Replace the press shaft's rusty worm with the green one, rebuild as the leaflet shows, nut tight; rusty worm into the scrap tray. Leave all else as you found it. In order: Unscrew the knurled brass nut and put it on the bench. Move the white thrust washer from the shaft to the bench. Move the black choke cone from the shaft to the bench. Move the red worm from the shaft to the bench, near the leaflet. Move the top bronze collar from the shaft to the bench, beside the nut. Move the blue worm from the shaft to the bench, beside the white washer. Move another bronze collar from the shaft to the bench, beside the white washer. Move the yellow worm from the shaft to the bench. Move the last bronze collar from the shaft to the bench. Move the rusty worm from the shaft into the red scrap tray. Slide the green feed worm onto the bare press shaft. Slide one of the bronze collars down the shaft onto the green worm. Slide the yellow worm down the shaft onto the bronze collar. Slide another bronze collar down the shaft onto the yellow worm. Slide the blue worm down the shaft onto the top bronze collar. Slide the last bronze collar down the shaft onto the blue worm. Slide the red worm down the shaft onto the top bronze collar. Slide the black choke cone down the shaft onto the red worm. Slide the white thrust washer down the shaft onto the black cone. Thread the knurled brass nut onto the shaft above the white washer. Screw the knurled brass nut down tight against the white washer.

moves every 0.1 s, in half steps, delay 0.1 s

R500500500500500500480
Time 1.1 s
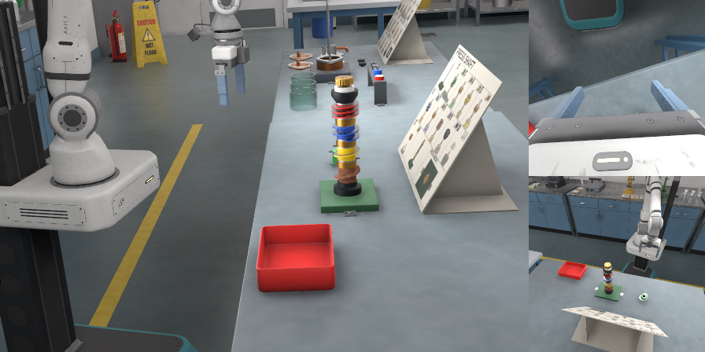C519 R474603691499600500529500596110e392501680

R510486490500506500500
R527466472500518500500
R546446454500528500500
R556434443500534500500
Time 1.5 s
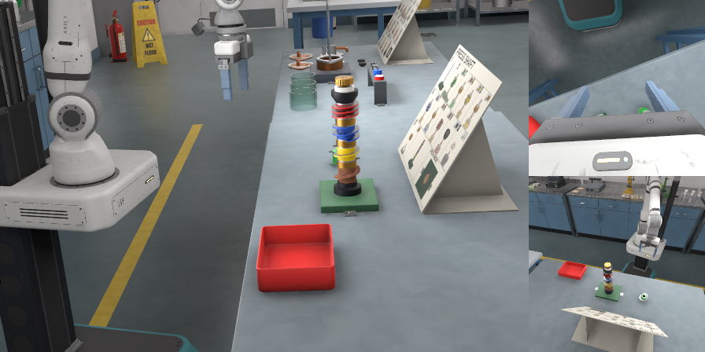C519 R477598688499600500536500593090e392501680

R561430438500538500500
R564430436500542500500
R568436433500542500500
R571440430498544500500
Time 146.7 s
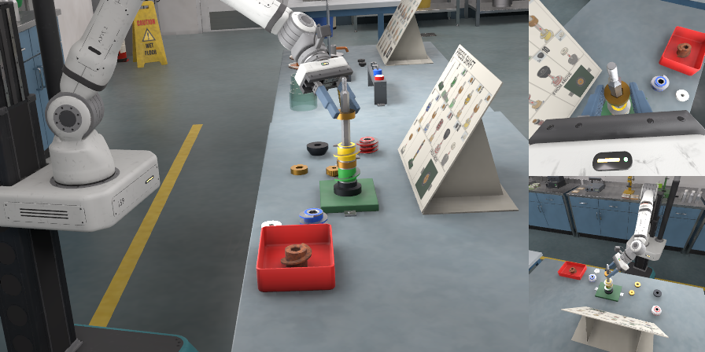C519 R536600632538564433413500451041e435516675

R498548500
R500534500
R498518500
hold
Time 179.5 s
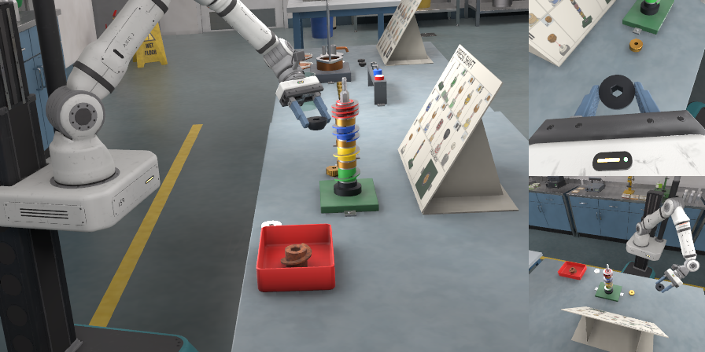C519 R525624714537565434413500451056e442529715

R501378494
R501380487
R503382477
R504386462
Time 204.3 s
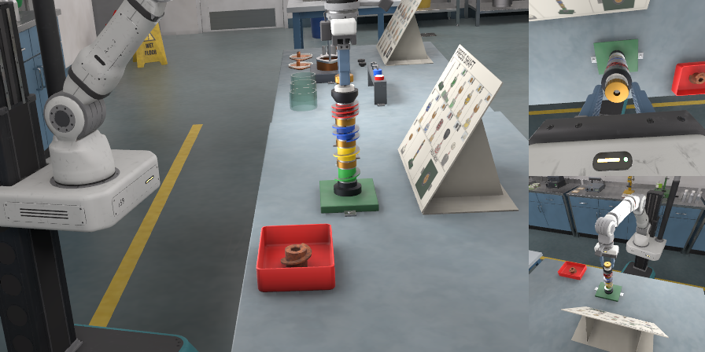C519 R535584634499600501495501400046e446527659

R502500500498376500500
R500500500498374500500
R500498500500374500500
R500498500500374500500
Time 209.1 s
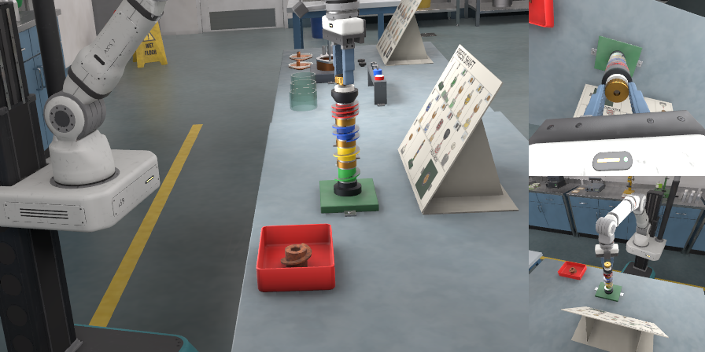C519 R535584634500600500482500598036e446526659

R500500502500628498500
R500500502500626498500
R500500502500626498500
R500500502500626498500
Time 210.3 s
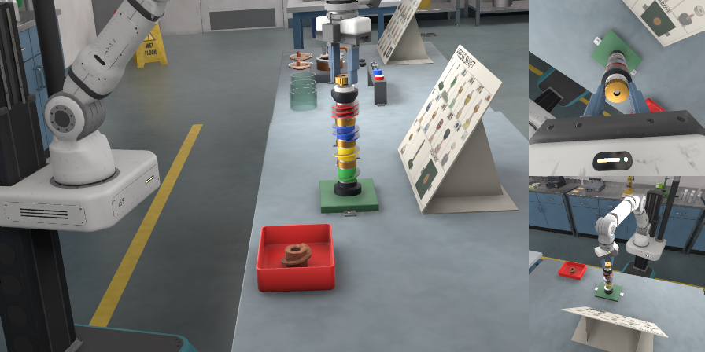C519 R535584634499600500559501419036e446527659

R500500502500600498500
R500500502500552498500
hold
hold
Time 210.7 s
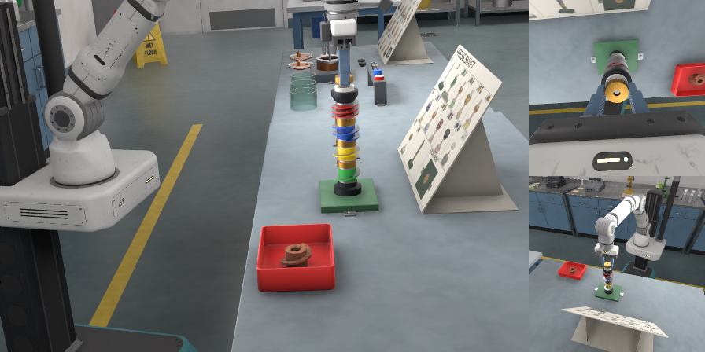C519 R535584634499600501495500400036e446527659

hold
R500500502500498498510
hold
hold
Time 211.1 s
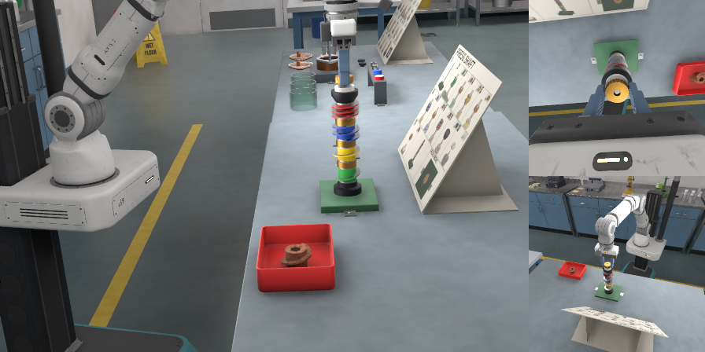C519 R535584634499600501494501400043e446526659

R500500498500500500500
R500500498500474500500
R500500500500426500500
R500498500500388500500
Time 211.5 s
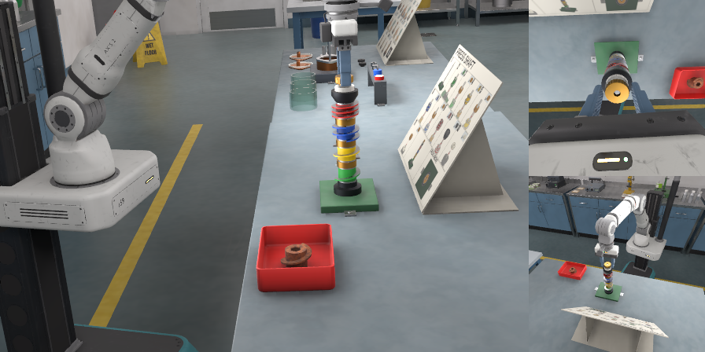C519 R535584634500600500501500400046e446526659

R500498500498376500500
R500500500498374500500
R500500500500374500500
R500498500500374500500
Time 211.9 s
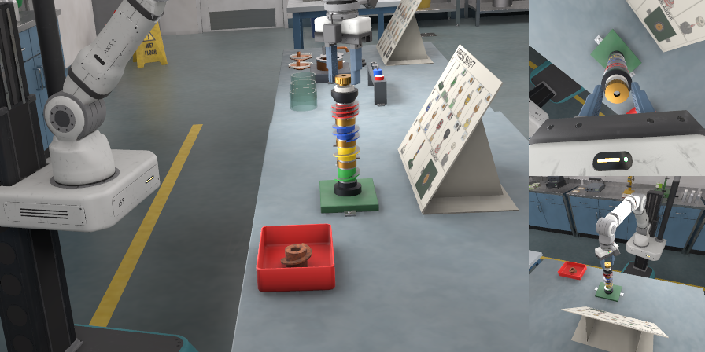C519 R536584634500600500581500442046e446526659

R500498498500374500500
R498500500498374500500
R498500500498374502500
R500500500498374502500
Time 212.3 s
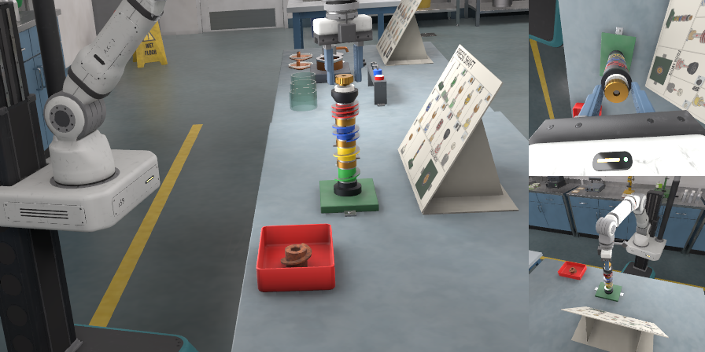C519 R536584634500600499596500527046e445526659

R500500500500374500500
R500500500500374500500
R498498500500374500500
R500498500498374500500
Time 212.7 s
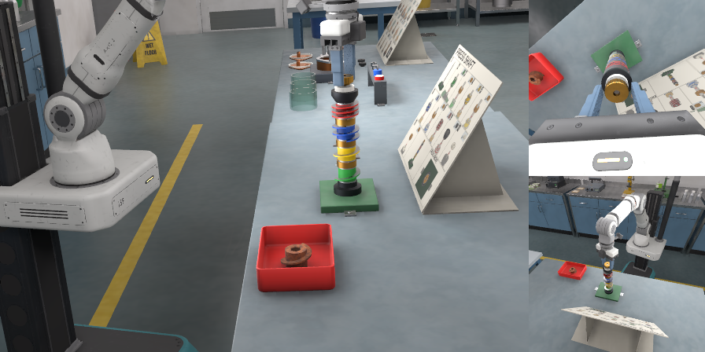C519 R535584634500600500539500592046e445526659

R500498500498374500500
R500498500498374500500
R500500502500374502500
R500500500500374502500
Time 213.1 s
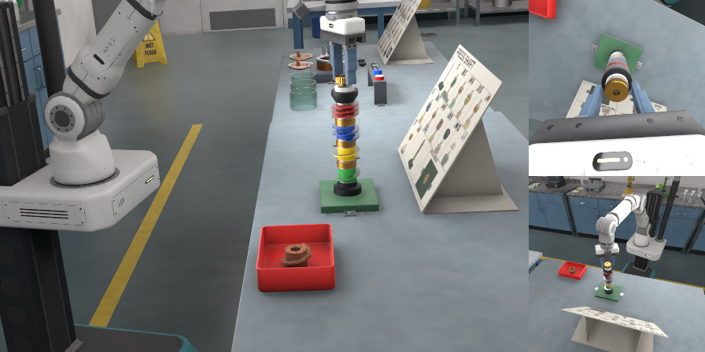C519 R536584634501600500452501588046e445526659

R500500500498372500500
R500500500498372498500
R498500500500374500500
R498500500500374500500
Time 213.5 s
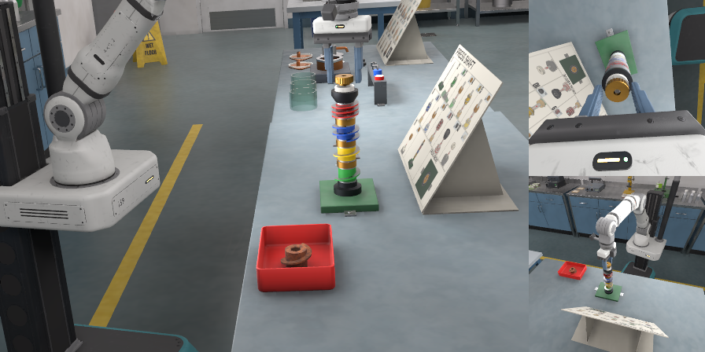C519 R536584634501600500401501517046e445526659

R500500500500374500500
R500498500498374500500
R500498500498374500500
R500500500500400500500
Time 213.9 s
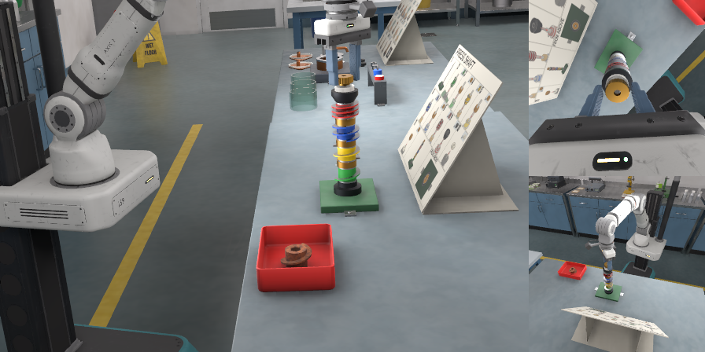C519 R536584634500600500425500434046e446526659

R498498500500448500500
R500500500
hold
hold
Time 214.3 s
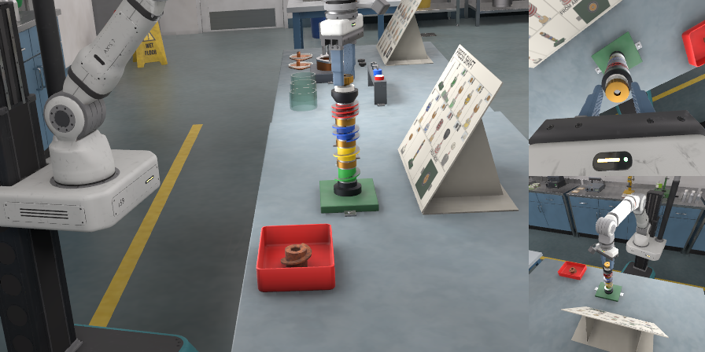C519 R536584634500600500452500412046e446526659

R500500500500500500474
hold
hold
hold
R500498502
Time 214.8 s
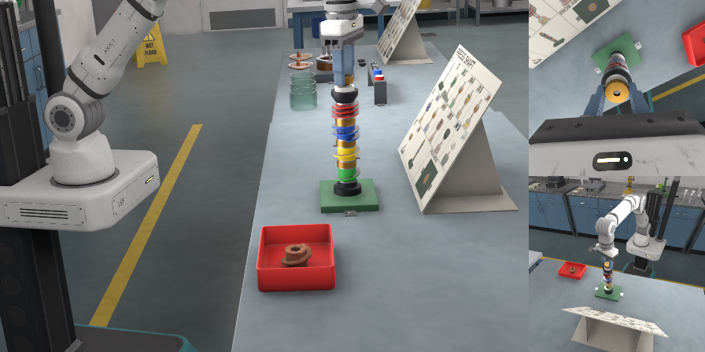C519 R535584634500600500452500412037e446526659

hold
R500498502500528500500
R500498502502576500500
R500500502502610500500
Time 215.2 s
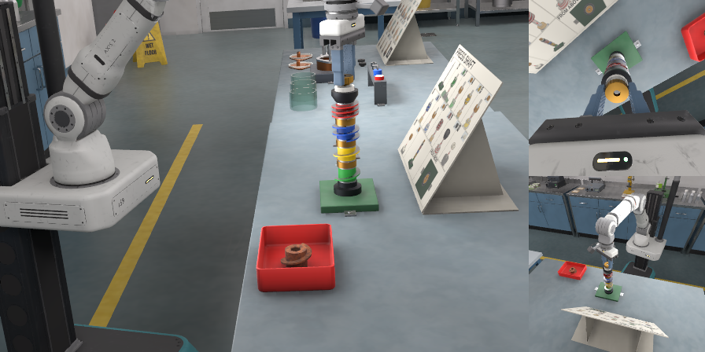C519 R535584634500600500440500420036e446526659

R500500502502624500500
R500500502502626498500
R500500502502628498500
R500500502502626498500
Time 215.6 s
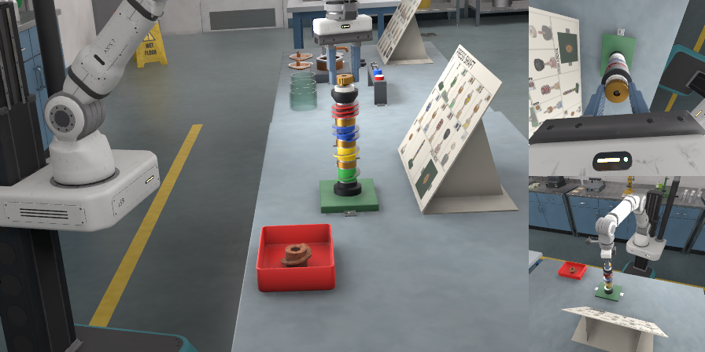C519 R535584634500600500400500494036e446526659

R500500502502626498500
R500500502502626498500
R500500502500626498500
R502500502500626498500
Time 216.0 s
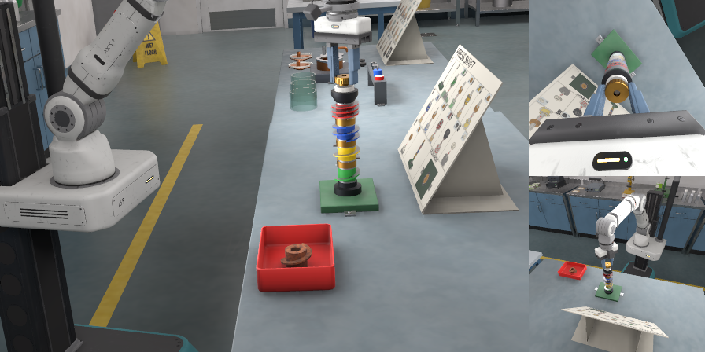C519 R535584634500600500433500574036e446526659

R502500502500626498500
R502500502500628498500
R502500502500628498500
R502500502500626498500
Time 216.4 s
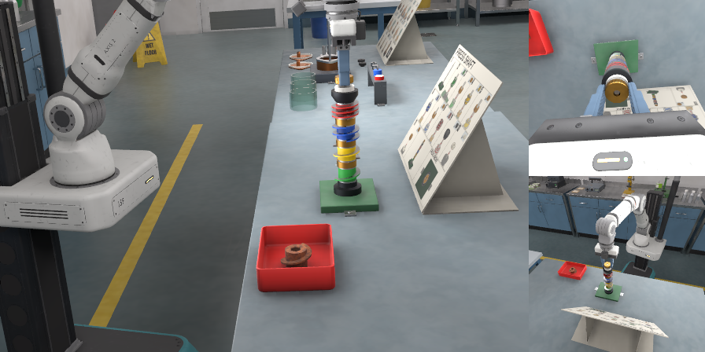C519 R535584634499600500517500599036e446526659

R502500502500626498500
R502500502500626498500
R500500500498626498500
R500500500500626498500
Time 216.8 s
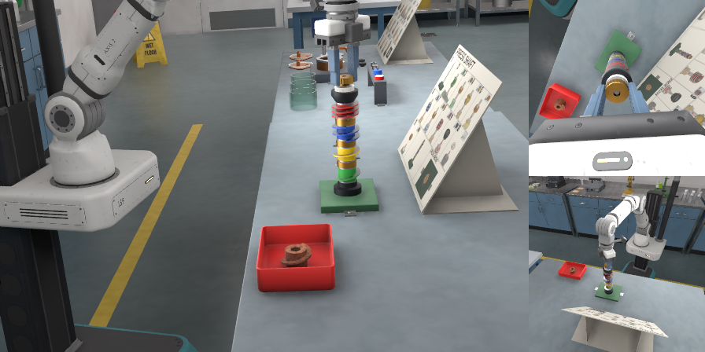C519 R535584634499600500587501549036e446526659

R500500500500626498500
R500500500500626498500
R500500500500626498500
R500500500500628498500
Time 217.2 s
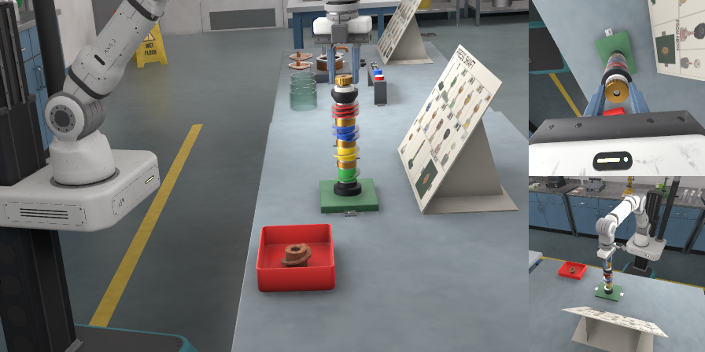C519 R535584634499600500593501463036e446526659

R500500500500628498500
R500500502500626498500
R500500502500626498500
R500500502500600498500
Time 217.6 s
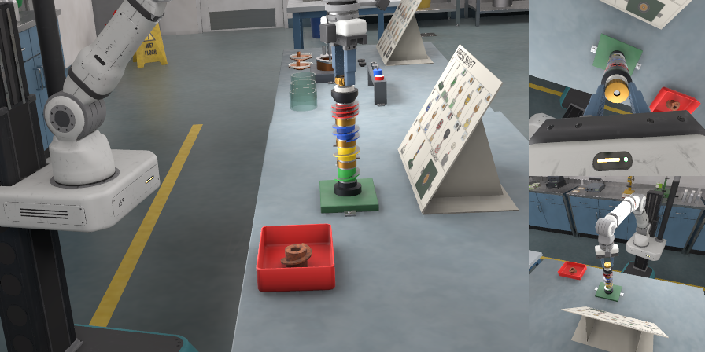C519 R535584634499600500539501408036e446527659

R500500502500552498500
hold
hold
R500500502500500498510
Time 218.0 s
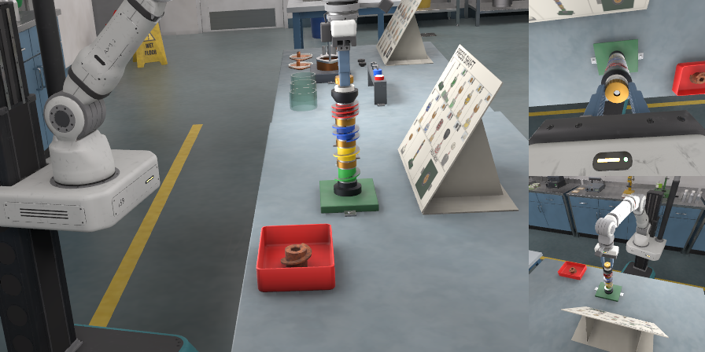C519 R535584634499600501494500400036e446527659

hold
hold
hold
R500498500500490500500
R500498500500450500500
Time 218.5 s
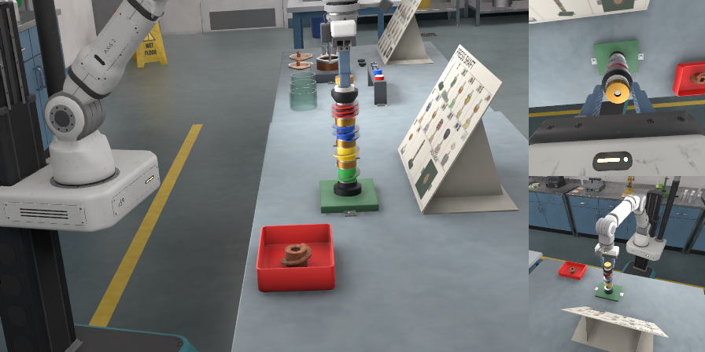C519 R536585634500600500494500400046e446526659

R500500500500404500500
R498500500498380500500
R498500498498374500500
R500498500500374500500
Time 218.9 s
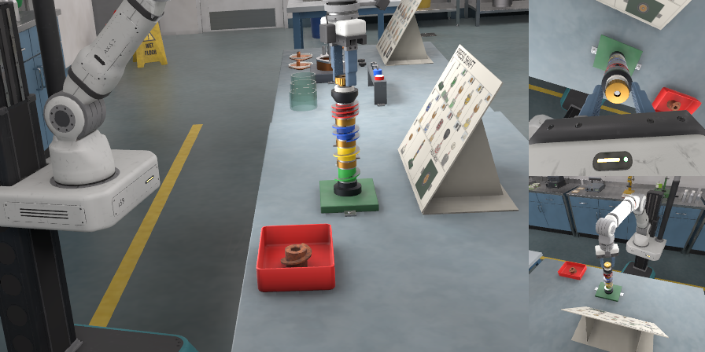C519 R536585634500600500548500412046e446526659

R500498498500374502500
R500500500498374500500
R500500500498374500500
R498498500500374500500
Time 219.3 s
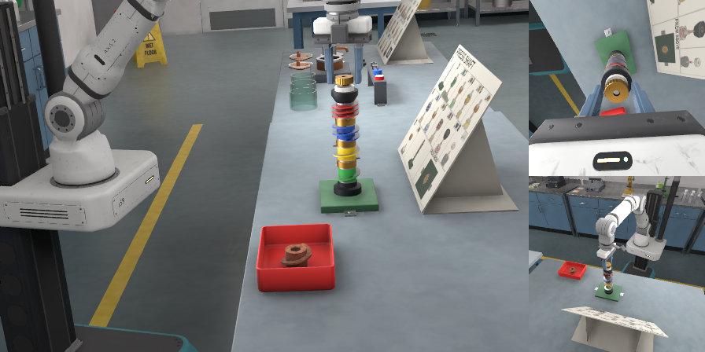C519 R536584634499600500596501472046e446526659

R500500500500374502500
R500500500500374502500
R500500500498374500500
R500498500498374500500
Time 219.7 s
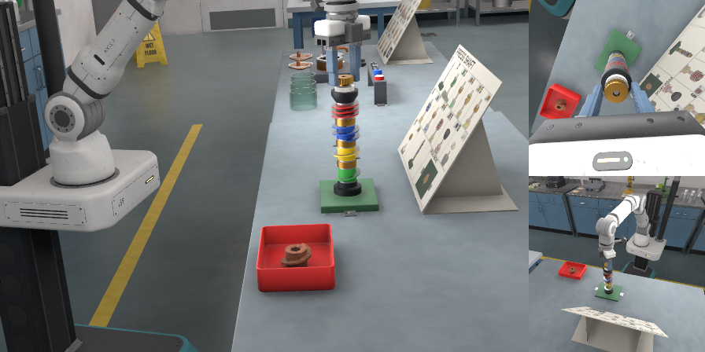C519 R536585634500600500575500566046e446526659

R498498500500372500500
R500500500500372500500
R500500500500374500500
R500498500498374500500
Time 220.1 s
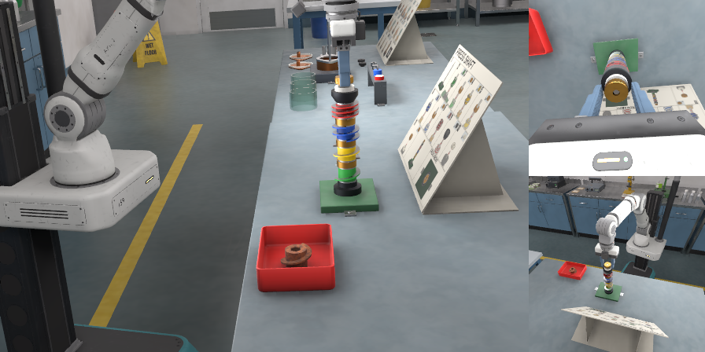C519 R536585634501600500495500600046e445526659

R500500500498374500500
R500500500498374500500
R498500500498374500500
R498500502500374500500
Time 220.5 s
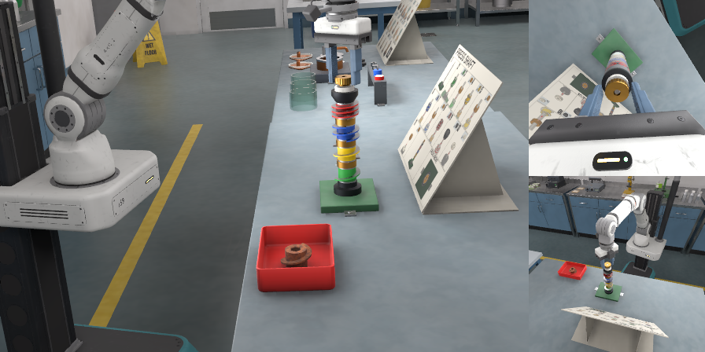C519 R536584634501600500426500567046e445526659

R500498500500374500500
R500498500498374500500
R500500500498374500500
R498500500498374500500
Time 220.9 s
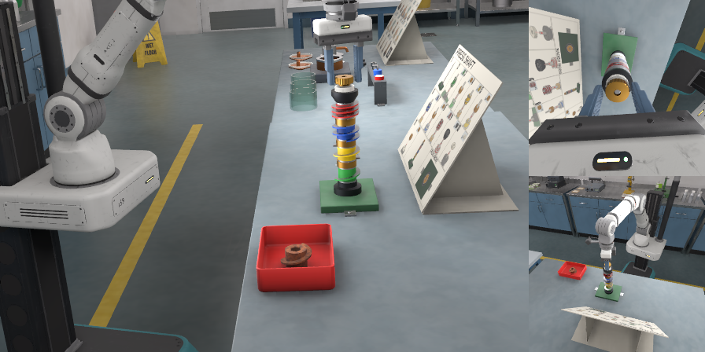C519 R536584634501600501401501484046e445526659

R500500500500382500500
R500498500500424500500
R500498500500470500500
hold
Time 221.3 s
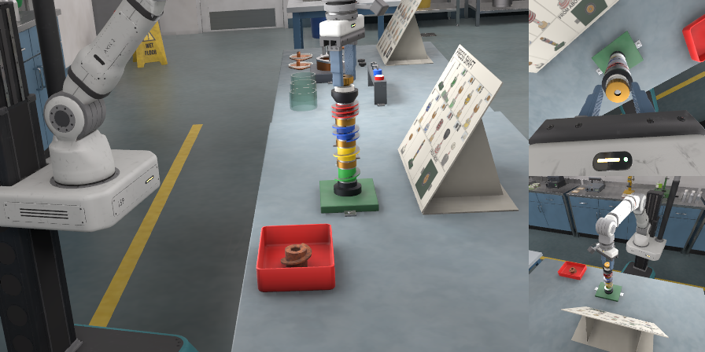C519 R536584634500600501449501414046e445526659

R500500500500500500500
R500500500500500500474
hold
hold
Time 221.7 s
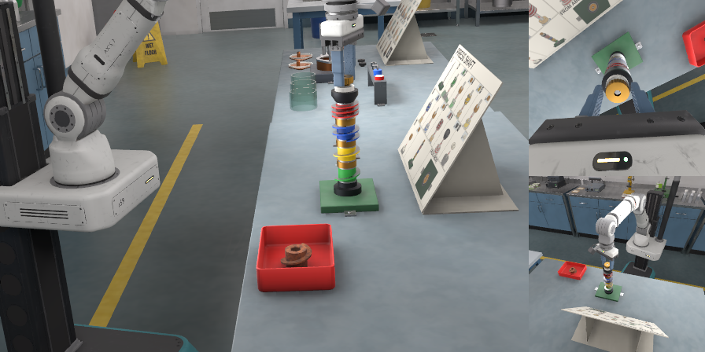C519 R536584634500600501452500412041e446526659

hold
R500500502500508500500
R500500502500550500500
R500500502500596500500
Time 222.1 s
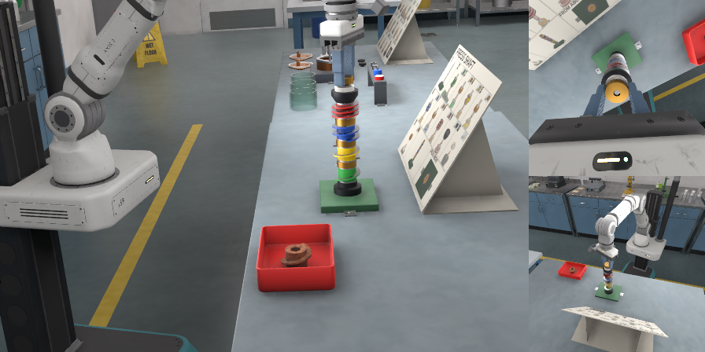C519 R536584634500600500447500415037e446526659

R500500502502622500500
R500500502502626500500
R500500502502626500500
R500500502502626498500
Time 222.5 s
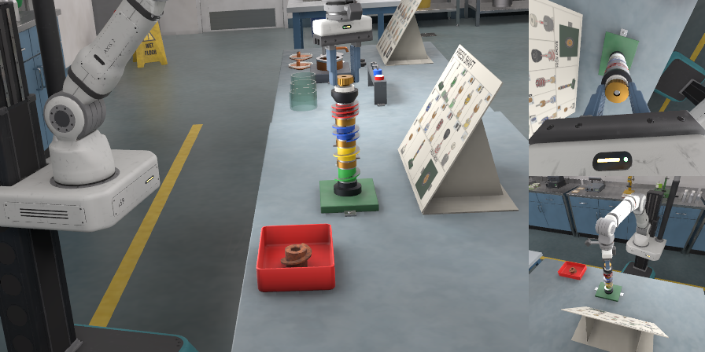C519 R535584634500600500404500472037e446526659

R500500502502628498500
R500500502502628498500
R500500502502626500500
R500500502502626500500
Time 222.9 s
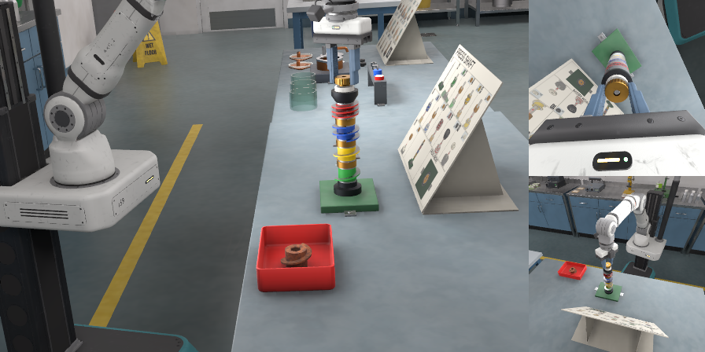C519 R535585634500600500425500566036e445526659

R500500502500626498500
R500500502500626498500
R500500502500626498500
R500500502500626498500
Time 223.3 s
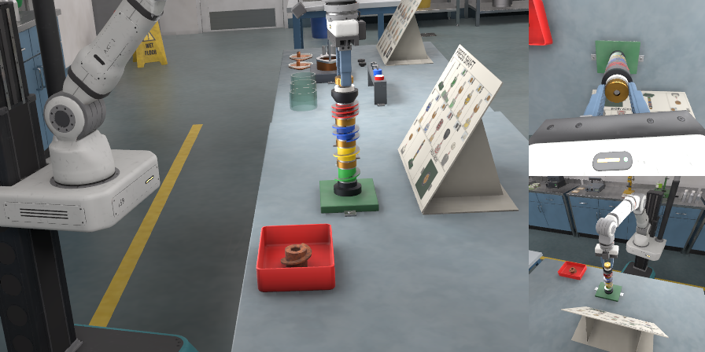C519 R535585634500600500505500600036e445526659

R500500502500626498500
R500500502502628498500
R500500502502628498500
R500500502502626498500
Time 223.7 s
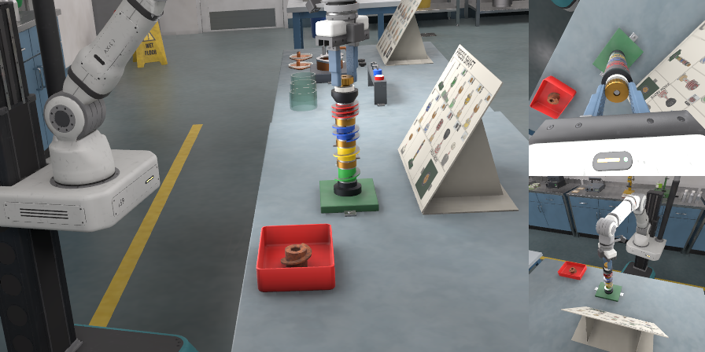C519 R535585634500600499581501558036e446526659

R500500502502626498500
R500500502502626498500
R500500502502626498500
R500500502502626498500
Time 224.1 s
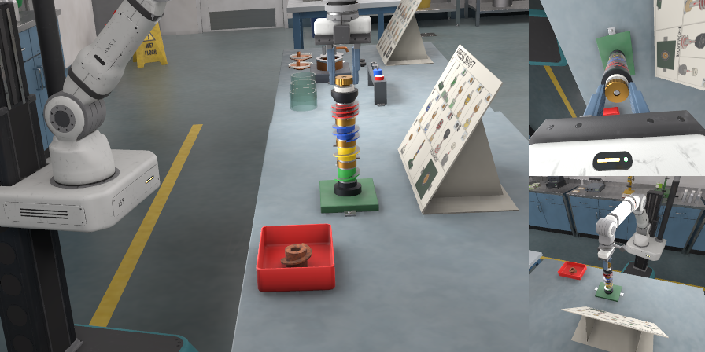C519 R535585634499600499596501473036e446526659

R500500502502626498500
R500500502500626498500
R500500502500626498500
R500500502500618498500
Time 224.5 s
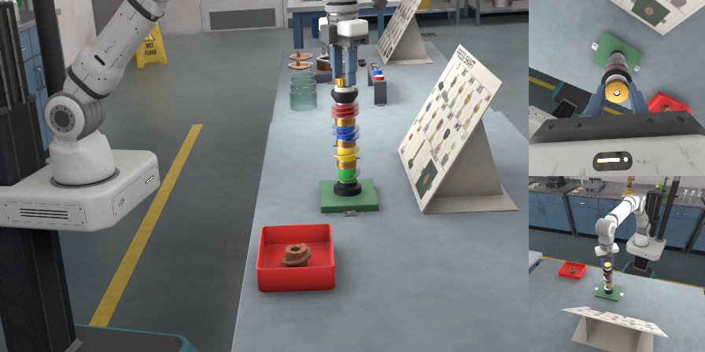C519 R535585634499600500539501408036e446527659

R500500502500578498500
R500500502500532498500
hold
hold
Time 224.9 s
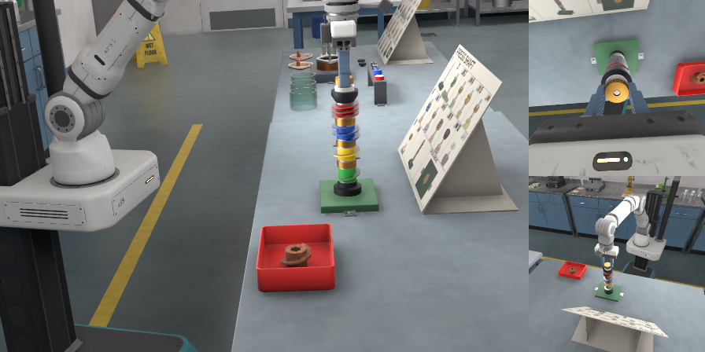C519 R535585634499600501494501400036e446527659

R500500502500500498510
hold
hold
hold
R500500498500490500500
